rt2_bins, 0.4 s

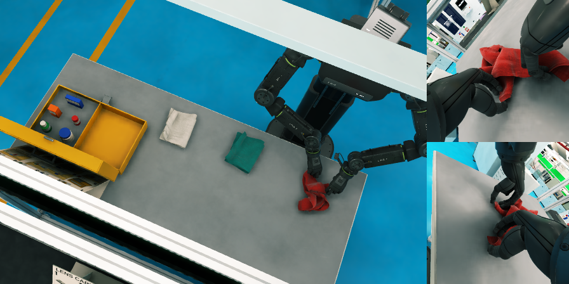R 300 55 12, 0 0 -100, 74 68 0, 26, tips 13 20 104, 20 59 105, 5 60 105, -8 34 56, -18 33 50. L 348 157 13, 0 0 -100, -98 20 0, 22, tips 13 -23 104, 20 -58 105, 5 -57 105, -9 -34 55, -18 -33 50. Base. Camera 1102 -227 1894, -36 -10 -93, -41 91 6

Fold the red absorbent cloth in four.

0 128 128 128 128 128 128 255 129 141 123 127 120 126 128 121 125 128 128 127 128 128 126 128 128 127 128 128 128 255 129 117 124 127 135 126 128 135 126 128 128 127 129 127 127 128 128 128
